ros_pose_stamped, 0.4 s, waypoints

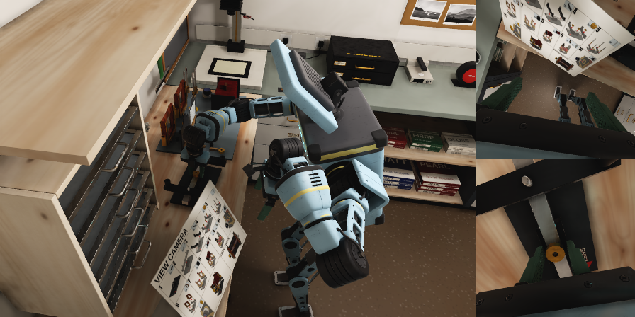R 538 -101 81, 0 0 -100, -94 35 0, 38. L 317 289 353, 26 0 -97, 0 -100 0, 110. Base. Camera 440 989 1175, -5 -73 -68, -100 4 3
right_pose: {position: {x: 0.5378, y: -0.1010, z: 0.0805}, orientation: {x: -0.569, y: 0.822, z: 0.000, w: 0.000}}
right_gripper: {position: 0.0381}
left_pose: {position: {x: 0.3168, y: 0.2889, z: 0.3526}, orientation: {x: 0.991, y: -0.001, z: 0.131, w: 0.001}}
left_gripper: {position: 0.1100}
base: {forward: 0.0000, left: 0.0000, turn_left: 0.000}

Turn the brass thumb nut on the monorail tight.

right_pose: {position: {x: 0.5380, y: -0.1006, z: 0.0810}, orientation: {x: -0.723, y: 0.691, z: 0.000, w: 0.000}}
left_pose: {position: {x: 0.3169, y: 0.2889, z: 0.3531}, orientation: {x: 0.991, y: -0.001, z: 0.131, w: 0.001}}
base: {forward: 0.0001, left: 0.0002, turn_left: 0.000}
